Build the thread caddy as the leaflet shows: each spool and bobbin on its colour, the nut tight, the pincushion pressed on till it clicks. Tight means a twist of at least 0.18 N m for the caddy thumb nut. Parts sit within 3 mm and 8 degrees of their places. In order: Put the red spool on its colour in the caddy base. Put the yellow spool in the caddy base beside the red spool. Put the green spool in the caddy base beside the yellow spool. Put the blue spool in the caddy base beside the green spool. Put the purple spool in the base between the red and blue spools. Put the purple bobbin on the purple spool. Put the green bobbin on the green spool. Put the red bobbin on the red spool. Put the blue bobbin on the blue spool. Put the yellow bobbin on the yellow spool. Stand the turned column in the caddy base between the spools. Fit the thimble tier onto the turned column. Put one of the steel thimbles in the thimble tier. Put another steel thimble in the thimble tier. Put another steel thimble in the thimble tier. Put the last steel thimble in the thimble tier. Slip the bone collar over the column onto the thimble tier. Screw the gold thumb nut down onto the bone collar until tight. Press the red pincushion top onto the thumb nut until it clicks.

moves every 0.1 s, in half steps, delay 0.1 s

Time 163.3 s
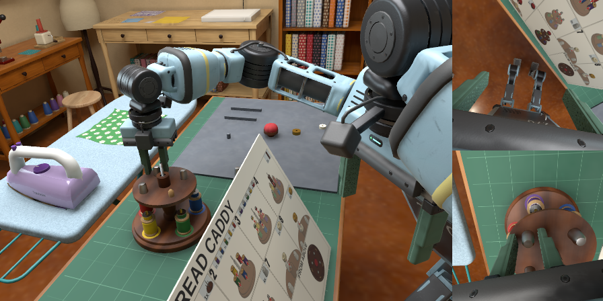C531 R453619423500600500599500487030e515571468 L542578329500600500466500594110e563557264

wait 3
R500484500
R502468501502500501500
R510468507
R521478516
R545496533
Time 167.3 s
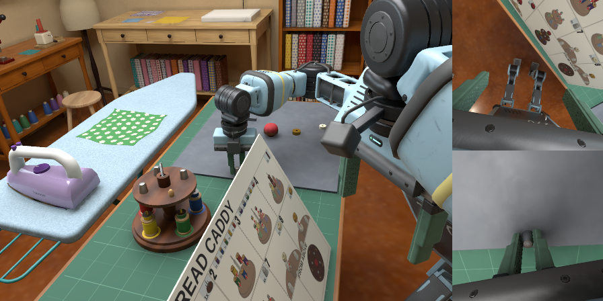C531 R500646459501600500599499487017e560599505 L542578329500600500466500594110e563557264

R493462490501500503500
R481444470
R469436447500500500500
R458432431
R453434427
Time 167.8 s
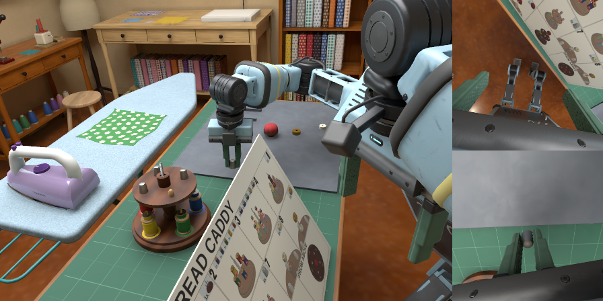C531 R495633450500600500599500487017e548590501 L542578329500600500466500594110e563557264

R454434425e423444455
R456434426
R454436425
R452436424
R449452418
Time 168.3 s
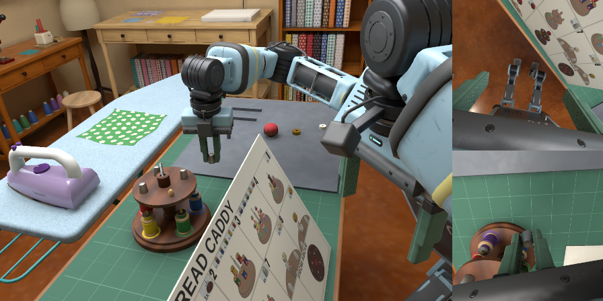C531 R482615430500600500599500487017e529574486 L542578329500600500466500594110e563557264

R444470414
R440484412
R441494415
R454506432e459496434
R468514453e473508457
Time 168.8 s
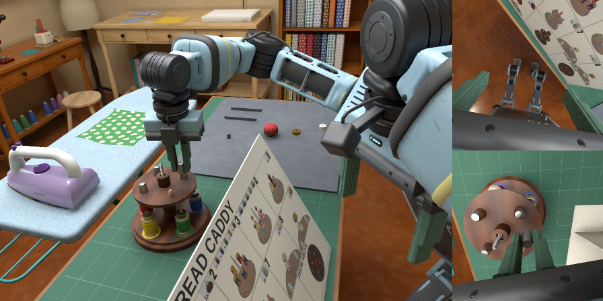C531 R467609406500600501599500487017e515565464 L541578329500600500466500594110e563557264

R483512479e487504479
Re498498495
hold
R502500501
R500502500
